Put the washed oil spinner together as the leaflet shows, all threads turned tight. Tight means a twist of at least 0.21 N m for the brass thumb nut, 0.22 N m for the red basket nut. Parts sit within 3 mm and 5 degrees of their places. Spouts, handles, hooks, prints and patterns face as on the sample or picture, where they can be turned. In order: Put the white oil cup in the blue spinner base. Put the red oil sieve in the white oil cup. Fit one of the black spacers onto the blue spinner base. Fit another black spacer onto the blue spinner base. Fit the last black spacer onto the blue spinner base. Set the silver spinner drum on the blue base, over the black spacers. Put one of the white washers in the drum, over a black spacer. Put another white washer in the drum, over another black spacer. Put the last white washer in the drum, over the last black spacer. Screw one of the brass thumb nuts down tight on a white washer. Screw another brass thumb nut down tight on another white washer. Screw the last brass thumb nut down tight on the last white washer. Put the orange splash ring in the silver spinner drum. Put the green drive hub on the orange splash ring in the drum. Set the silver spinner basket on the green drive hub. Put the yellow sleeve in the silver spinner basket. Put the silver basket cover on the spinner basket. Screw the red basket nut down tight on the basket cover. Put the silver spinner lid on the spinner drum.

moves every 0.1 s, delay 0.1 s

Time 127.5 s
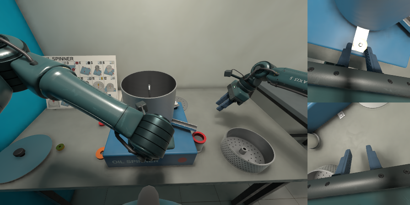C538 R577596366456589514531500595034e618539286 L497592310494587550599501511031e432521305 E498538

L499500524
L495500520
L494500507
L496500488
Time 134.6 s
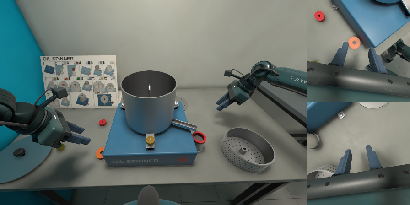C538 R577596366456589514531500595034e618539286 L439587311537587533569499427047e367539238 E498538

L474527491
L486535494
L496537496
L500532497
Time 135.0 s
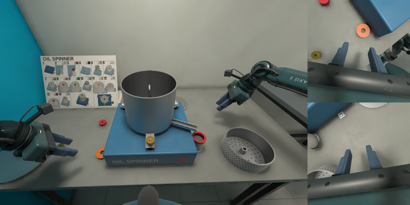C538 R577596366456589514531500595034e618539286 L432600308537587533569499427047e366542230 E498538

L501522497
L501512498
L501505499
hold
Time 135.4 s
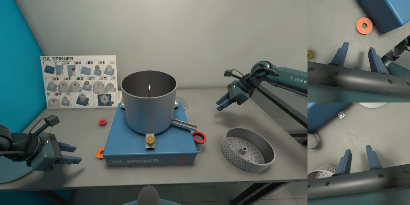C538 R577596366456589514531500595034e618539286 L432606307537587533569499427047e366542231 E498538

hold
B504500500
B516500500
B533500500
B545500500
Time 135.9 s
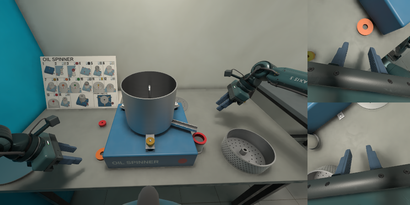C538 R577595366456589514531500595034e618539287 L432606307537587534569499427047e366543232 E498538

B549500500
B544500500
B531500500
B514500500
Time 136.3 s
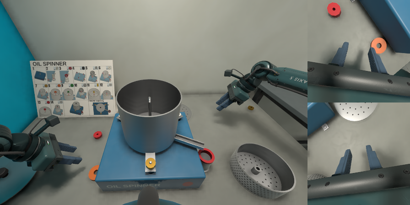C538 R577596366456589514531500595034e618539287 L432607307537587533569499427047e366542232 E498538

hold
hold
hold
hold
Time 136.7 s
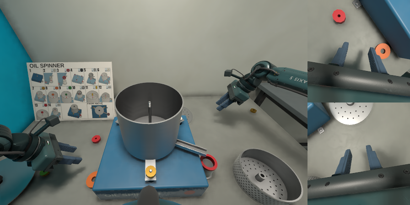C538 R577596366456589514531500595034e618539286 L432606307537587533569499427047e366542232 E498538

hold
L494500498500501500500
L487500497500502500500
L476500494500504500500
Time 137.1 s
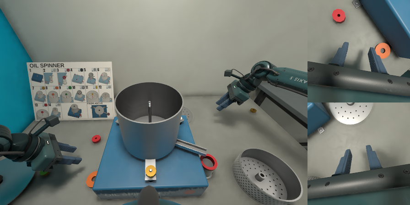C538 R577596366456589514531500595034e618539286 L431606306537587533568499427047e366543230 E498538

L467501491500506500500
L460505490500508500500
L458508489500508500500
L460511489500508500500
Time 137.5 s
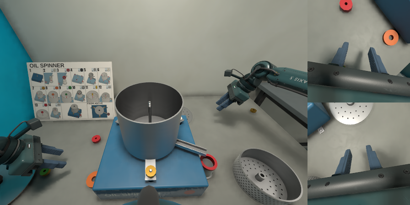C538 R577596366456589514531500595034e618539286 L419607303540587530562499422047e367544220 E498538

L465512491500507501500e503505486
L474511493500505501500
L484507496500503500500
L492504498
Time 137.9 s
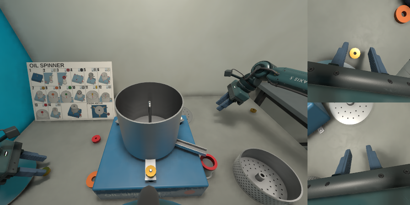C538 R577596366456589514531500595034e618539286 L404611299542587526554499416047e368545213 E498538

hold
hold
hold
L500504500
L500509500
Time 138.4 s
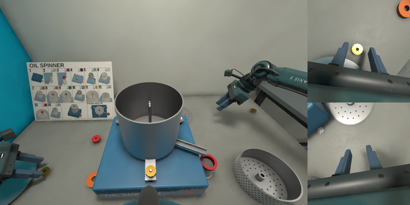C538 R577595366456589514531500595034e618539286 L402612299543587525553498415047e368545213 E498538

L500515500
L500517500501500501500
L499515500
L500511500
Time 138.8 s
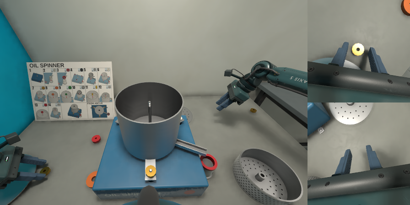C538 R577595366456589514531500595034e618539286 L402619299542587526553499415047e368545215 E498538

L500506500
hold
hold
L500500500500500500471
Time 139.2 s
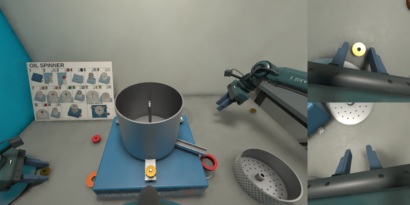C538 R577595366456589514531500595034e618539286 L402621299542587526553500415047e368545216 E498538

hold
hold
hold
hold
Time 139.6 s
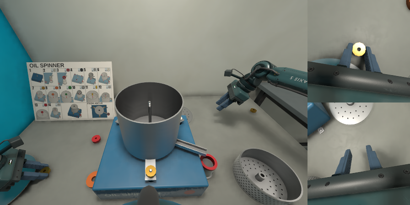C538 R577595366456589514531500595034e618539286 L402621299542587526553499415027e368545216 E498538

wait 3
R506501502500504500500 L500495500
R513501505500510500513 L501488501500501500500
R523502508500518500500 L505477503500504500500
R532503511501525501500 L511471507500507500500
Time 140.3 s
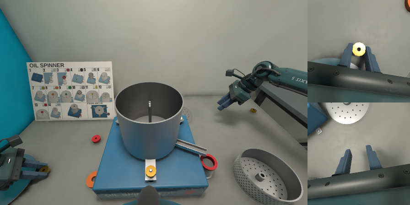C538 R580596367457589517537500593035e619539285 L402619299542587526553500415027e368545215 E498538

R538505513501529501500 L523472515500510500500
R541507514501531500500 L534476523500512500500
R542507515501532500500 L538480527499512500500
R543508514501532500500 L539480527500512500500
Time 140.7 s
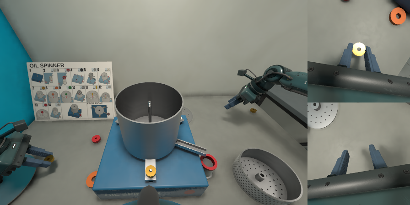C538 R594598372467588533570500571047e622539281 L411608305545587520541500409027e367543223 E498538

R543508513501532500500 L539480526500512499500
R542510512501532500500e499498501 L538480527500512499500e507488548
R543511512501532500500e497498505 L538480527500512500500e510486550
R543511513501532500500e494500509 L538479527501512500500e514485549
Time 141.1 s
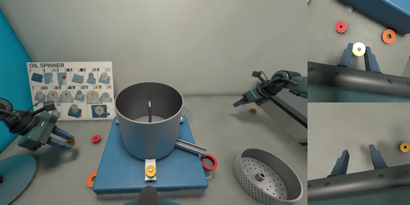C538 R615602379488588546597500526047e622539280 L429599318548587510522499402027e368538249 E498538

R543512512501532500500e491502512 L538480526500512500500
R543514511501532500500 L538479527500512500500
R542515510501530500500 L538480526500511500500
R538514509501528500500 L538480526501511500500
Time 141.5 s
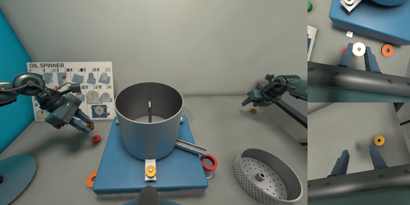C538 R631607383507587548599500486047e619540285 L443591328549587502507499400027e374534264 E498538

R528510506501522500500 L535482524501511500500
R518506504501514499500 L530485521500510499500
R509503502500507499500 L520494513500507499500e519495521
L510503507500505500500
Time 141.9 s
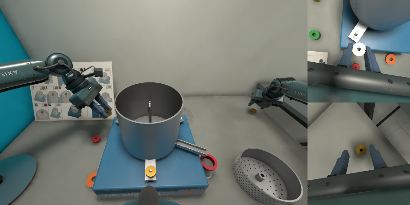C538 R643611386522587545589501455047e613544292 L457583338549587494491499400027e385530281 E498538

hold
R500500500
L500500500
hold
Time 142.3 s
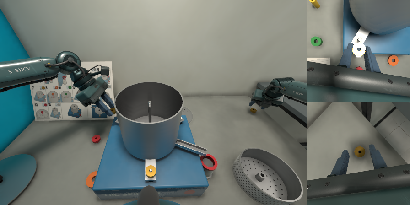C538 R644611386523587544588500453047e612545292 L460584340549587492486499401027e388530284 E498538

hold
hold
hold
R500500499
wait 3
L506502499
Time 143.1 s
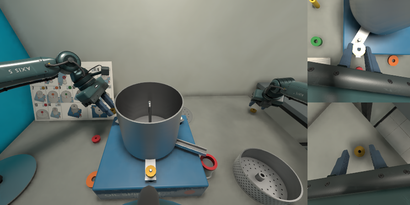C538 R644611386523587544588500453047e612544292 L460584340549587492486499401027e388530284 E498538

L512503498
L515504497
L514504498
L509503499
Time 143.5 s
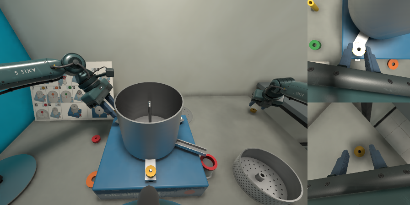C538 R644611386523587544588500453047e612544292 L464586339549587492486499401027e390530286 E498538

hold
hold
hold
L499501500
L499502500
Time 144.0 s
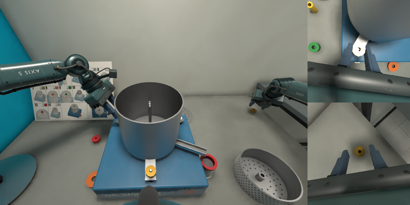C538 R644611386523587544588500453047e612544292 L466586339549587492486499401027e391530287 E498538

L500504500
L500507500
L500510500
L500511500
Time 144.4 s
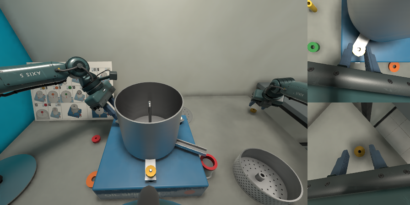C538 R644611386523587544588500453047e612544292 L466589339549587492486499401027e391531287 E498538

L500507500
hold
hold
L500501500500508500500
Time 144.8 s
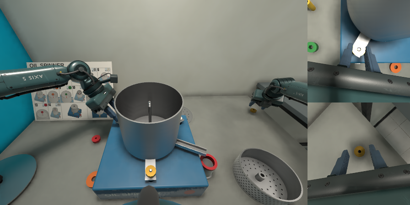C538 R644611386523587544588500453047e612544292 L466591339549587492486499401027e390532287 E498538

L500502500500515500500
L500502500500519500500
L500502500500518500510
L500503501500512500504
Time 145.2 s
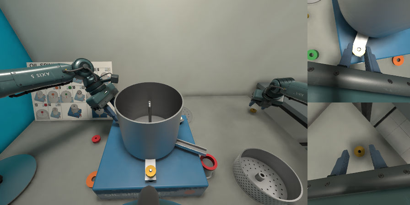C538 R644611386523587544588500453047e612545292 L466591339546587482466499406027e393534290 E498538

L500504503
L495502505
L490501506
L489500502
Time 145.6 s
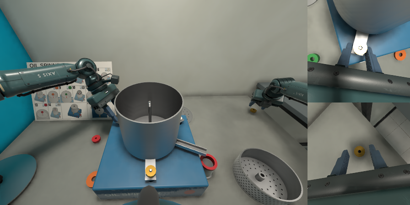C538 R644611386523587544588500453047e612545292 L465592340545587478459498409032e396535292 E498538

L495500496e494496495
L510500490e499495499
L522500488
L521500493
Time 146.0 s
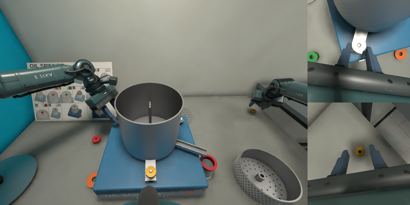C538 R644612386523587544588500453047e612545292 L467593338545587480460499408033e395534291 E498538

L510500501
L491500510
L478500511
L479499507
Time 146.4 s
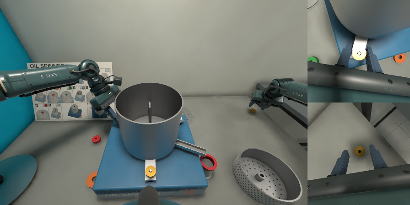C538 R644612386523587544588500453047e612545292 L465593340545587478459498409032e396535292 E498538

L491499497
L509500490
L522500488
L521500493
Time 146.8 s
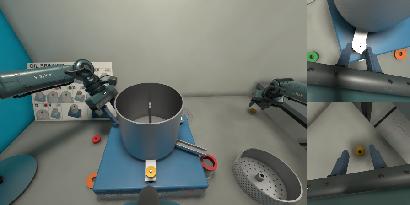C538 R644612386523587544588500453047e612545292 L465593338545587480460499408033e394535290 E498538

L510500501
L491500510
L479500511
L480500506e493497494
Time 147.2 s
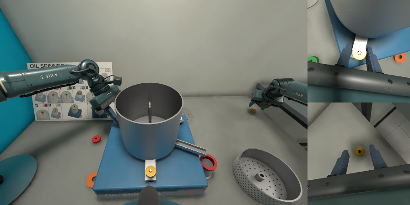C538 R644612386523587544588500453047e612545292 L466593339545587478459498409033e396535293 E498538

L491500498
L509500490
L521500489
L521500493
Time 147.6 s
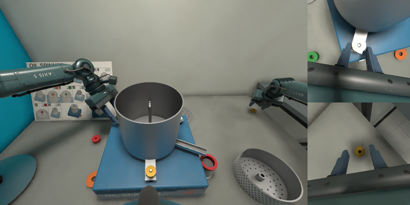C538 R644611386523587544588500453047e612544292 L466592338545587479460499408032e395534291 E498538

L510500502
L491500509
L478500512
L480500507
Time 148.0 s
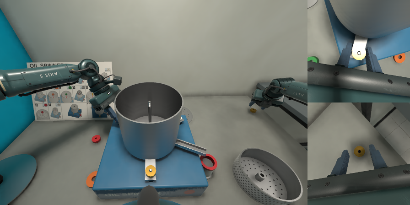C538 R644611386523587544588500453047e612545292 L466592339545587478459498409032e396534292 E498538

L491500498
L509500490
L521500489
L520500493
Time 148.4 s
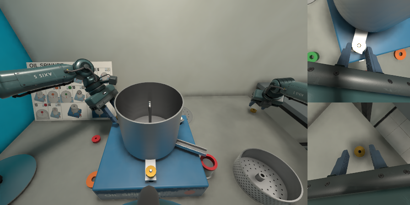C538 R644611386523587544588500453047e612545292 L467592338545587479460499408032e395534291 E498538

L509500502
L491500510
L479500512
L480500507
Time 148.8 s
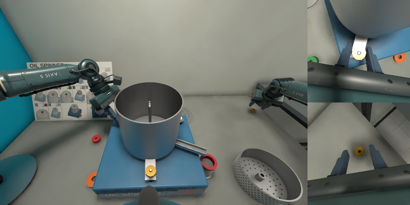C538 R644611386523587544588500453047e612545292 L465592340545587478459498409032e396535292 E498538

L491500497
L509500490e498496498
L521500489e505493503
L520500494e508498506
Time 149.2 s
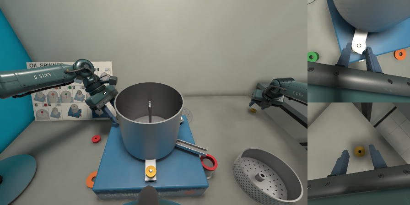C538 R644611386523587544588500453047e612545292 L465592338545587480460499408033e394535290 E498538

L509500501e507500505
L491500510
L479501511
L480500506
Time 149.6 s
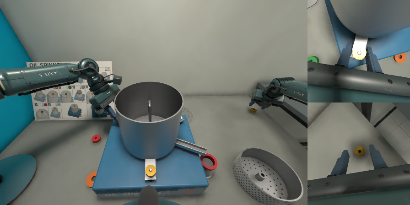C538 R644611386523587544588500453047e612544292 L466592339545587478459498409033e397533292 E498538

L491500498
L509500490
L522500489
L521500493
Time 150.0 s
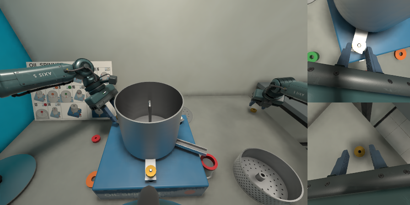C538 R644611386523587544588500453047e612544292 L465592338545587480460499408033e394534290 E498538

L509500502
L491500510
L478501512
L479500507
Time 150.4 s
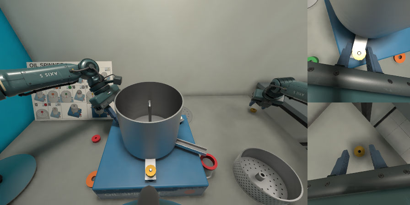C538 R644611386523587544588500453047e612544292 L466592339545587478459498409032e397534293 E498538

L491500497
L509499491
L522500489
L520500494
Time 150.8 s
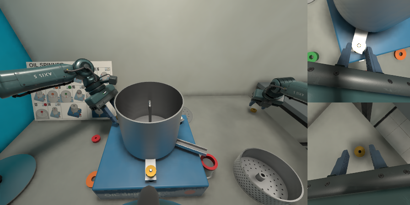C538 R644611386523587544588500453047e612544292 L467592338545587479460499408032e395534291 E498538

L509500501
L491500510e502497501
L479500511
L480499506
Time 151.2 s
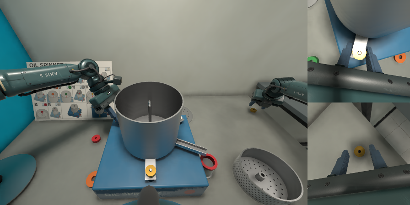C538 R644611386523587544588500453047e612544292 L466592339545587478459498409033e397534292 E498538

L491499498
L509500490
L521500489
L520501493
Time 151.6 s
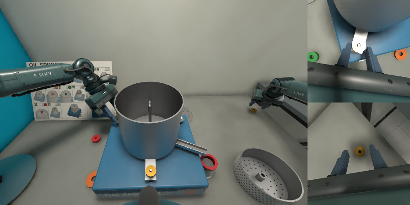C538 R644611386523587544588500453047e612544292 L465592338545587480460499408033e395534290 E498538

L509500502
L492500509
L479500512
L480500507
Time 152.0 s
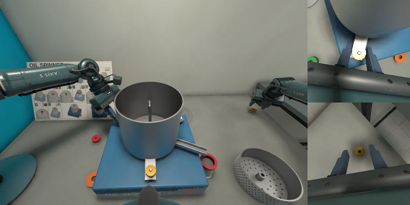C538 R644611386523587544588500453047e612544292 L466592339545587478459498409032e397534292 E498538

L491500498
L509500490
L521500489
L520500494
